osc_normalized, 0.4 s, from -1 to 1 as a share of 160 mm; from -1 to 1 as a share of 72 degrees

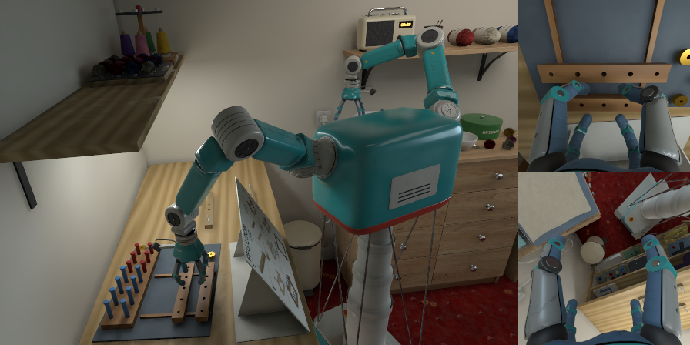R 429 -198 310, 0 0 -100, 0 100 0, 126, tips 0 -73 123, 72 0 123, 0 72 123, -72 0 123. L 45 649 80, 0 0 -100, 94 35 0, 56, tips 0 35 124, 35 0 123, 0 -34 123, -35 0 123. Base. Camera -775 791 792, 82 -37 -44, -43 -90 -5

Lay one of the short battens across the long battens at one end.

[0.000, 0.000, 0.000, 0.000, 0.000, 0.000, -1.00, 0.000, 0.000, 0.000, 0.000, 0.000, 0.000, 0.000, 0.000, 0.000, 0.000, 0.000, 0.000, 0.042, 0.085, -0.058, 0.000, 0.000, 0.000, -0.01, 0.000, 0.026, 0.000, 0.026, 0.000, 0.000, 0.000, -0.023, -0.001, -0.025, 0.000, -0.001, 0.000, 0.000, 0.000]
